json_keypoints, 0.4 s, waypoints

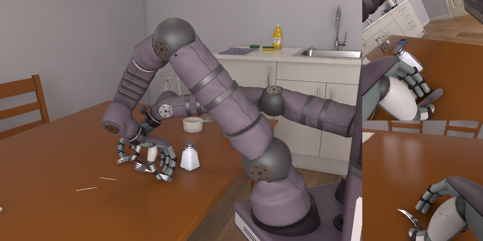R 587 451 20, -32 39 -86, 85 52 -7, 36, tips 16 17 139, 23 68 141, 7 68 140, -9 32 70, -22 32 63. L 404 365 19, -9 -14 -99, -35 93 -10, 22, tips 15 -24 139, 21 -60 140, 3 -61 140, -12 -61 136, -27 -64 121. Camera -632 621 540, 91 -28 -30, -30 -95 -3
{"right": {"points": [624.8, 404.2, 123.6, 563.0, 436.8, 22.1, 610.9, 466.0, 17.9], "thumb": [15.5, 16.7, 139.4], "index": [23.3, 67.6, 140.8], "middle": [6.9, 68.2, 140.4], "ring": [-9.0, 32.5, 70.0], "little": [-22.3, 31.5, 62.7]}, "left": {"points": [415.2, 382.8, 137.4, 396.9, 385.1, 16.9, 411.5, 345.9, 21.3], "thumb": [14.7, -23.5, 139.3], "index": [21.0, -60.4, 140.4], "middle": [3.4, -60.8, 140.2], "ring": [-12.5, -61.2, 136.3], "little": [-27.4, -63.7, 121.0]}}

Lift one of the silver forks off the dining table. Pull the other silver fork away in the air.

{"right": {"points": [621.3, 402.4, 172.4, 558.8, 433.5, 70.6, 608.5, 463.6, 65.9], "thumb": [15.7, 16.6, 139.7], "index": [23.2, 68.0, 141.0], "middle": [6.3, 70.9, 142.2], "ring": [-9.0, 32.5, 70.1], "little": [-22.3, 31.5, 62.8]}, "left": {"points": [410.0, 381.1, 189.7, 391.6, 383.9, 69.3, 406.9, 344.1, 73.6], "thumb": [14.6, -22.6, 139.7], "index": [21.1, -60.8, 140.3], "middle": [3.4, -60.5, 140.1], "ring": [-12.4, -60.8, 136.3], "little": [-27.4, -63.5, 121.0]}}
